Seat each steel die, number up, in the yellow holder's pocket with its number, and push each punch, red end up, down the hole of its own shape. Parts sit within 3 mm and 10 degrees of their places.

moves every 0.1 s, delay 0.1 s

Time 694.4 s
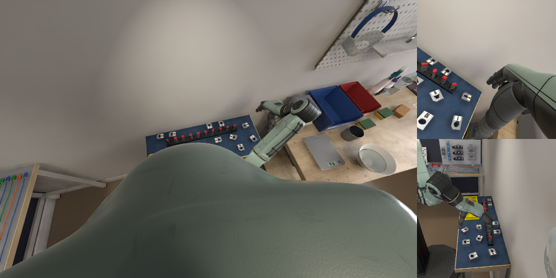C564 R576664356500600500476500597115t519487648i527625649m505626650r484626645e534653280 E486565

hold
E503490
E510465
E519433
E526407
E529397
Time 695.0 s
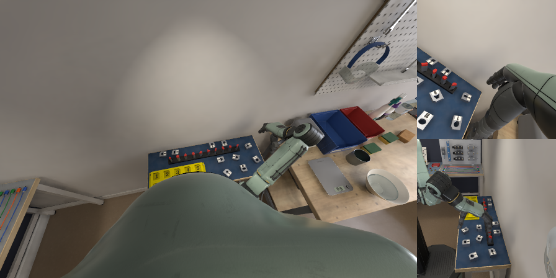C551 R584668348500600500483500598115t519487648i527625649m505626650r484626645e537657274 E490551

E526407
E518435
hold
hold
hold
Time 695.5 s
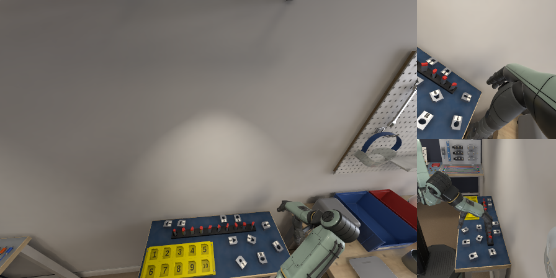C532 R595675337500600500492500600115t519487648i527625649m505626650r484626645e541663268 E495532

hold
hold
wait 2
B494500500
B482500500
B470500500
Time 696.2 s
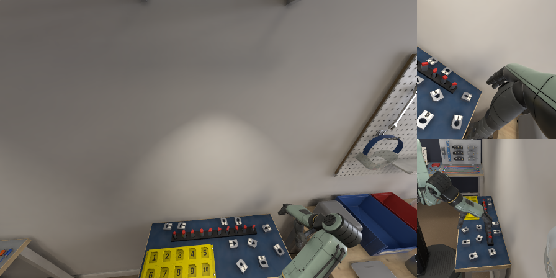C531 R595675336500600500492500600115t519487648i527625649m505626650r484626645e541663267 E495531

B464500500
B466500500
B477500500
hold
hold
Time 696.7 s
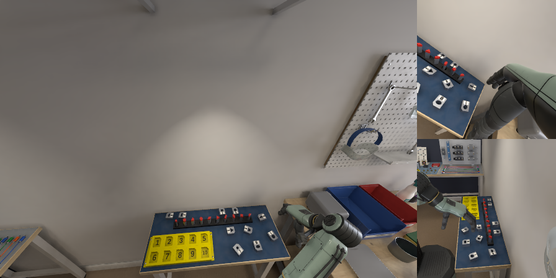C531 R595675338500600501492499600115t519487648i527625649m505626650r484626645e541664270 E495531

hold
hold
hold
hold
hold
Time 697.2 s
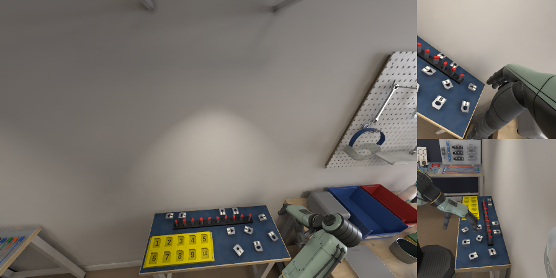C531 R595675337500600500492500600115t519487648i527625649m505626650r484626645e541664269 E495531

hold
hold
Ri498500500m500489500r500496501
Ri496500500m500459491r500473498
Ri494500499m502435465r501432476
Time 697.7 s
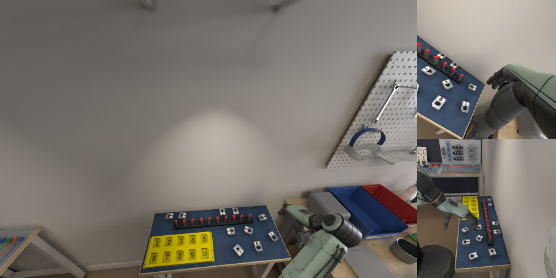C531 R595675337500600500492500600111t519487648i525625649m505610649r484618646e541664268 E495531

Ri494500499m503442447r502430446
Rm504469455r503455439
Rm501494476r502488458
Rm500499490
Rm500499495
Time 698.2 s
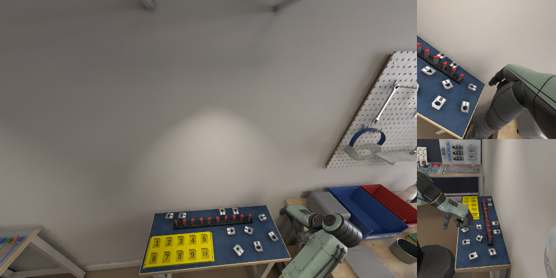C531 R595675337500600500492500600083t519487648i519625648m508554593r486548581e541664268 E495531

hold
hold
Rm500500499
hold
hold
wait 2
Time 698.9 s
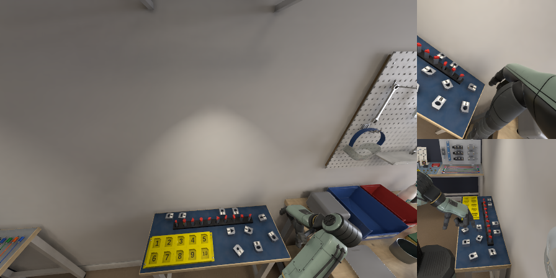C531 R595675337500600500492500600082t519487647i519625648m508552590r487548580e541664268 E495531

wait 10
R495503500500499500500t500503501i500490502
R489508500500497500500t500506501i500487502
R480515499500493499500t500509501i500486501
R471521499500490498500t500511500i500488500
R464526499501489498500t500511500i500489500
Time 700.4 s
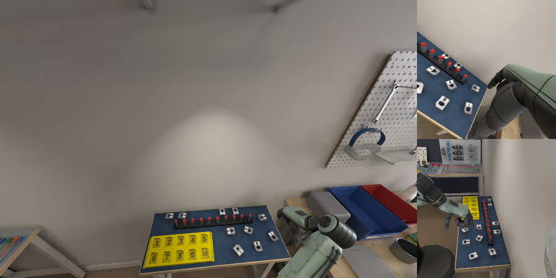C531 R588680337501600500484500599067t520495649i520610650m508552590r487548580e535667266 E495531

R460530499501487499500t500511500i500489500
R459531499500486499500t500510500i500489500
R459532498500487498500t500511500i500495500
R459532498501487498500t500511500i500496500
R459531498501487499500t500503500i500495500r500500499
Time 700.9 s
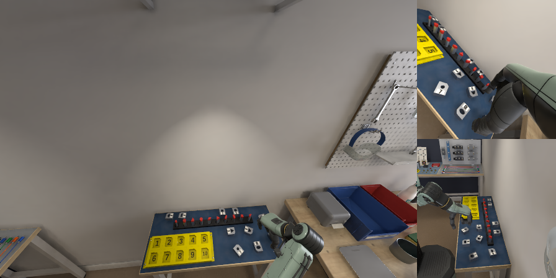C531 R569695336505600501463501593045t520510649i520596650m508552590r487548580e521672259 E495531

R459532498501487499500t500511499i501484498m500500497r500500497
R461532499501487499500t500501500i499500500m500500501r500499500
R466530499501489500500t500502500i500502500m500500501r500500501
R472527499501491500500i500508501
R481521499501494500500
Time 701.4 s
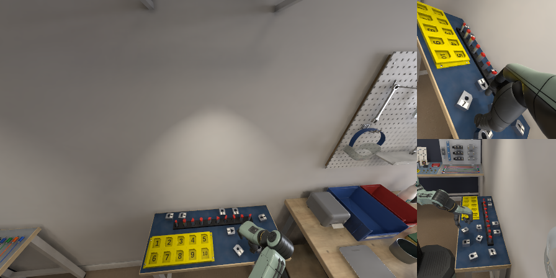C531 R547713336507600504442501581034t520518649i519591650m508552590r487548579e508676251 E495531

R490513499501497500500i500502500
R496506499
hold
hold
R499509500500499500500
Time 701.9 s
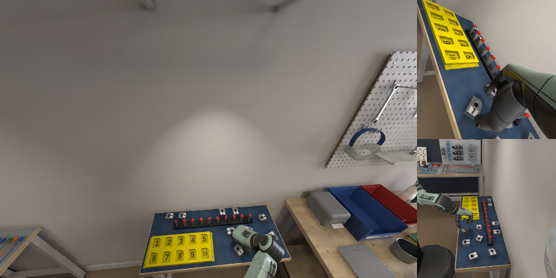C531 R542719335507600505437500578036t520518649i520594650m508552590r487548580e505676248 E495531

R499518499
R499519498
R499516499t500502500i500499500
R499513500t500506500i500495500
R500509500t500509500i500492500
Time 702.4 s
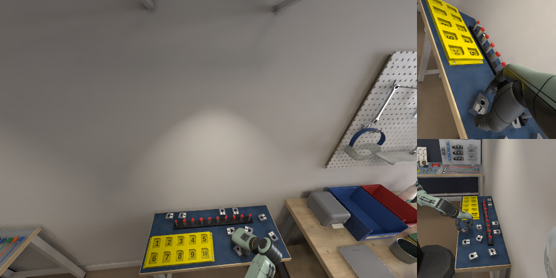C531 R541727335506600505436500577036t520518649i520594650m508552590r487548580e504676247 E495531

R500504500t500511500i500489500
R500501500t500503500i500497500m500500499r500500499
Rt500511498i501490498m500500497r500500497
Rt502521495i503480495m500499496r500500496
R500499500t502526493i504475493m500500496
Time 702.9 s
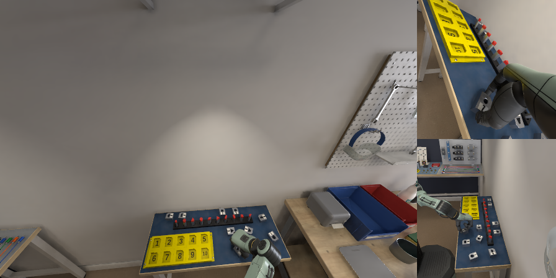C531 R541730335507600505436500577024t520526649i520586650m508552587r487549577e504676247 E495531

R498495500m500500496r500500497
R494490501500501499500t502528492i504472492m500500496r500500497
R483484501499504499500m500500496r500500497
R470481501497506498500m500500496r500501497
R459482503496507498500m500500496r500501497
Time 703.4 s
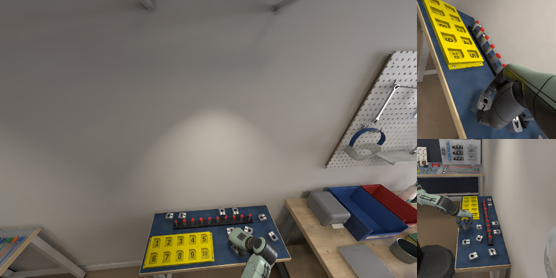C531 R534724335509600503441503580022t520527648i520586650m508552581r487549573e500676243 E495531

R453485503496508498500
R452489503496508498500m500501497r500501497
R453491503496508498500
R454493502496508499500
R454494502496508499500m500501499r500501498
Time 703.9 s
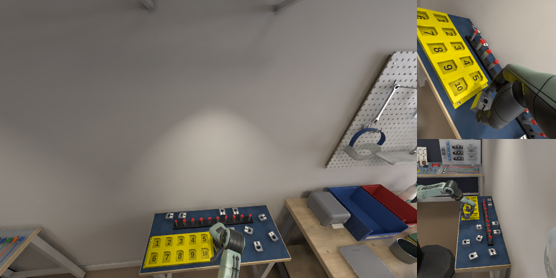C531 R511718336513599493453512587023t520527648i520586650m508553577r486550569e498676236 E495531

R454496500497508499500
R454497499498508500500
R454498498499508500500
R454498498500509500500
R454499496501509501500
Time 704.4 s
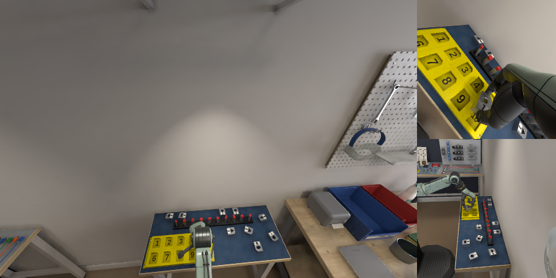C531 R482717336514598486470518594023t520527648i520586650m508554576r486551567e500676234 E495531

R454500494502508501500
R454501492503508501500
R455502491505508501500
R456503490506508502500
R459506488507507502500
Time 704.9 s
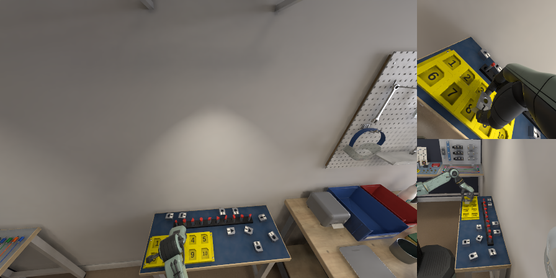C531 R457718331512599492485510598023t520527648i520586650m508554576r486551567e503676235 E495531

R463508488508505502500
R474509491506504503500
R486508494504502503500
R495505497
hold
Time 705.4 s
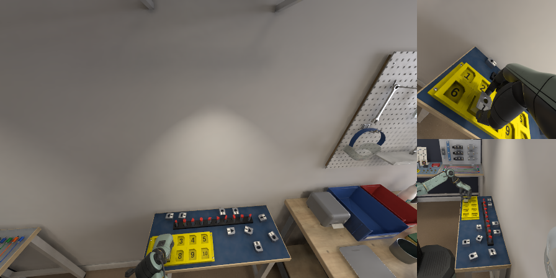C531 R445723327509600501491500600023t520527648i520586650m508554576r486551567e505676235 E495531

hold
hold
Rt503527492
R500501499500501500500
R501503499500502499500
R501504499500502499500
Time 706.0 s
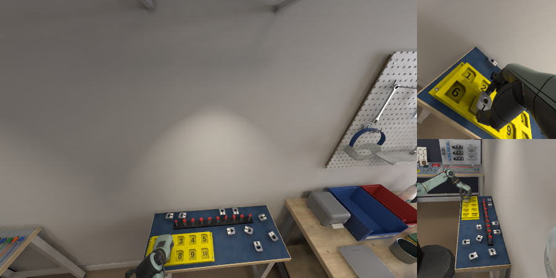C531 R445724327508600501492500600023t520527648i520586650m508554576r486551567e505676235 E495531

R500504500
R499505500
R500505500
R500505500
R500504499
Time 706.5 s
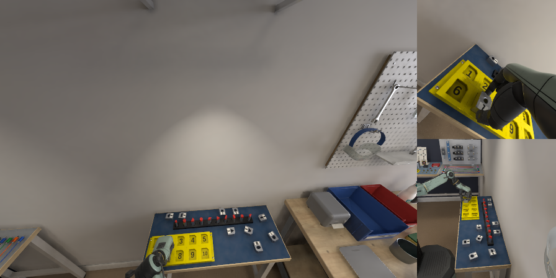C531 R445726327509600501494500600023t520528648i520586650m508554576r486551567e505676235 E495531

R500503499
hold
hold
R500501500t502518496i502482496
R500500500t500504499i500496499
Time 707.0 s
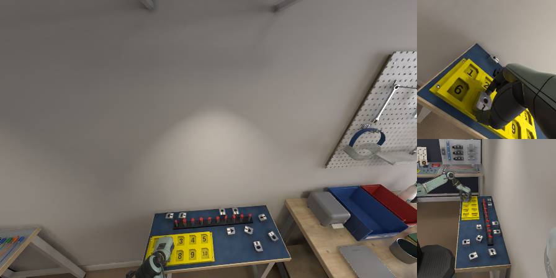C531 R444728327509600501493500600024t520527648i520586650m508554576r486551567e505676235 E495531

Rt500499500i500501500
hold
R500499500i500501500
R500498500t500499500
R500494500t500497500i500503500
R502489500500501500500
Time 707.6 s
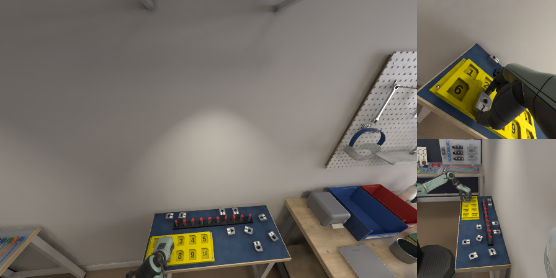C531 R445727327509600501494500600027t520525648i520589650m508554576r486551567e505676235 E495531

R511484502499505499500i500501500m500500501r500500501
R522482505497510497500m500499506r500498506
R532485507497514497500i500499500m500498509r500499506
R539489508497516497500m500498509r500499506
R543492508497517496500m500500507r500499506
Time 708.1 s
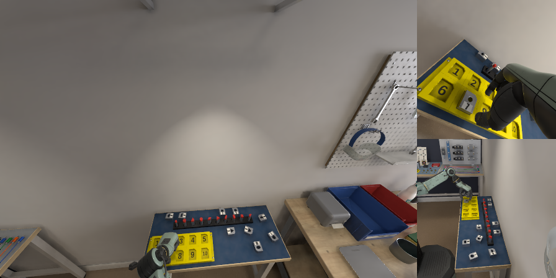C531 R456719329511599496510503599029t520522648i520590650m508552583r486550573e504676235 E495531

R545494507498518496500r500499506
R547495506498518497500m500501503
R548496505499518498500
R549497505499518498500m500500501
R551498505499518498500
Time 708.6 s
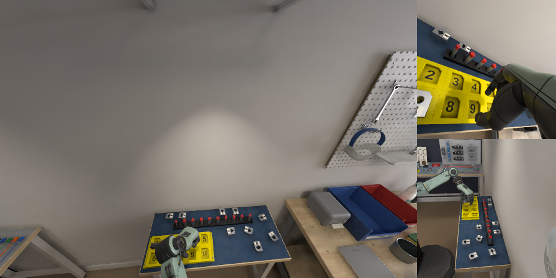C531 R481716332512599488543506590030t520522648i520590650m508553589r486549579e502676235 E495531

R552498505500517498500
R551498504501517497500
R551498503501517497500
R552498503501517498500
R552498504501517498500
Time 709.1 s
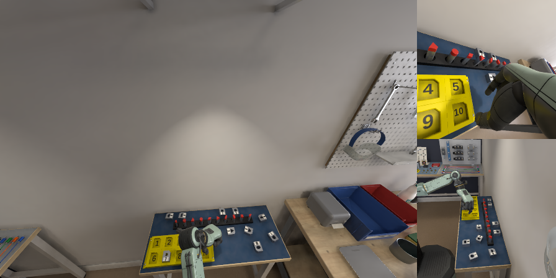C531 R506715334509598484567506574030t520522648i520590650m508553589r486549579e500676236 E495531

R552499504500517498500
R552500503500517498500
R552500503501517497500
R552500503501517497500
R552500503501517497500
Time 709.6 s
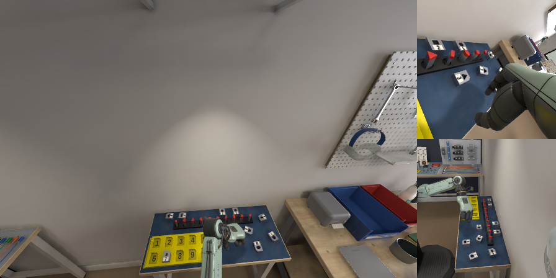C531 R538715336505598483589504546030t520522648i520590650m508553589r486549579e500676247 E495531

R552502503501517497500
R550504503501517498500
R545506502500515498500
R538508502500512498500
R526509501500508498500
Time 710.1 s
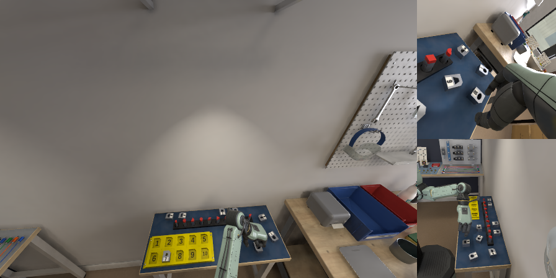C531 R562716337501598483598502519030t520522648i520590650m508553589r486549579e505675257 E495531

R514509500500504498500
R505505500
R501501500
hold
hold
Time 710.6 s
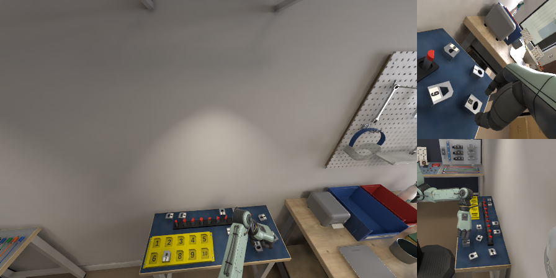C531 R569720338502598482599500511030t520522648i520590650m508553589r486549579e507674261 E495531

R500509502
R500517504
R500517504501501500500
R500514502t500501500i500499500
R500512500t500505500i500496500
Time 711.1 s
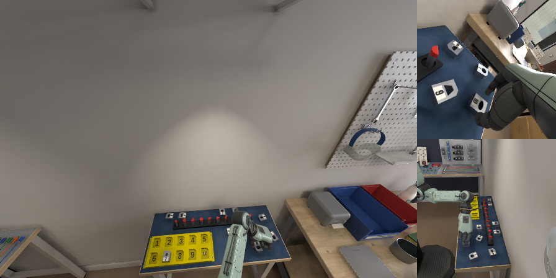C531 R569725339502598483599500511030t520522648i520590650m508553589r486549579e507674261 E495531

R500509499t500508500i500492500
R500504500t499511500i500490500
Rt500502500i500498500
Rt500509498i501492498m500500498r500500498
Rt502519495i503482495m500500496r500500496
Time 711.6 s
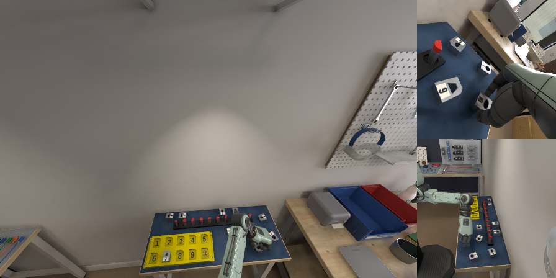C531 R569729339502599483599500510019t519529649i520583650m508553589r486549579e507674261 E495531

Rt503526492i504476492
R499495500500499500500m500500496r500500497
R497490500500497500500t503527492i504474492m500500496r500500497
R494487500500492500500m500500496r500500497
R490487500500487500500m500500496r500501497
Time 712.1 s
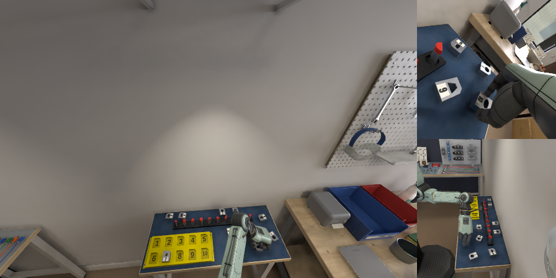C531 R568727339502599483599500514017t520531648i521582649m508553583r487549574e507674260 E495531

R487488499500484501500m500500496r500501497
R486490499500483501500
R485492499500482501500m500500497r500501497
R485493500501482501500
R485494499501482501500m500501498r500501498
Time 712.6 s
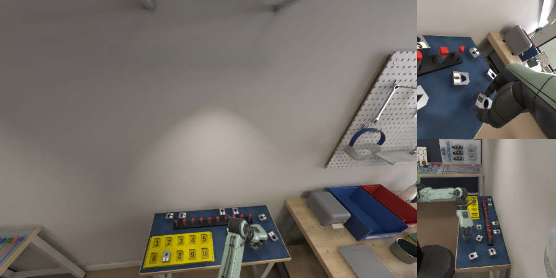C531 R560721339507599485588501548017t520531648i521582649m508553577r486551569e502676249 E495531

R485495499500482502500
R486495499500482502500
R486495499500482501500
R485496499500482501500
R485497499500482502500
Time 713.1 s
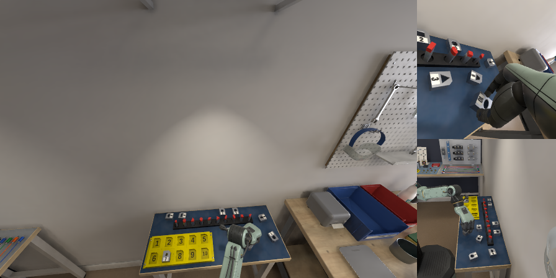C531 R553719338510599487568503573017t520531648i521582649m508554576r486551568e500676243 E495531

R485497499500482502500
R486497499500482501500
R486498499499482501500
R485498499499482501500
R485497499500482501500
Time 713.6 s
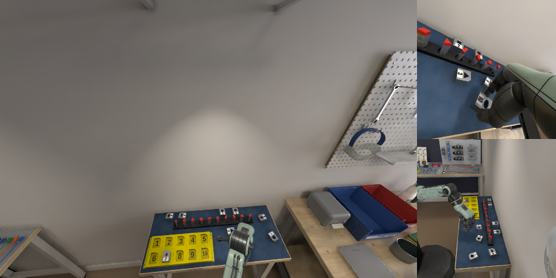C531 R545718338512599489539505592017t520531648i521582649m508554576r486551568e498676237 E495531

R485498498500482501500
R485499498500482501500
R485499499499482501500
R485498499499482501500
R486498499500482501500
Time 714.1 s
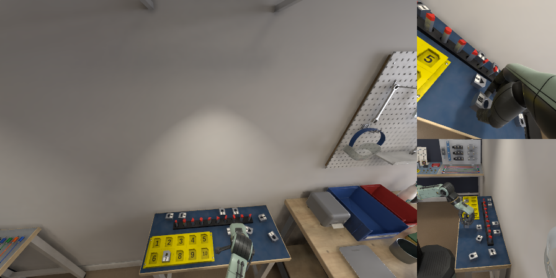C531 R537717338515599493504506600017t520531648i521582649m508554576r486551568e496676235 E495531

R485499497500482501500
R485499497500482501500
R485499498500481501500
R485499498500481501500
R485500498500482500500
